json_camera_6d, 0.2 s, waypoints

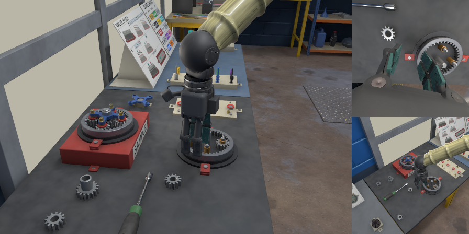R 50 62 776, 0 88 48, 38 -44 81, 52. Base. Camera 509, 0 -88 -47
{"arm": {"position": [0.050, 0.062, 0.776], "rotation": [-0.923, -0.185, 0.337, 0.385, -0.440, 0.812], "gripper": 0.052}, "base": [0.000, 0.000, 0.000]}

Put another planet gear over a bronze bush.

{"arm": {"position": [0.012, 0.088, 0.746], "rotation": [-0.928, -0.183, 0.325, 0.373, -0.437, 0.818], "gripper": 0.052}, "base": [0.000, 0.000, 0.000]}
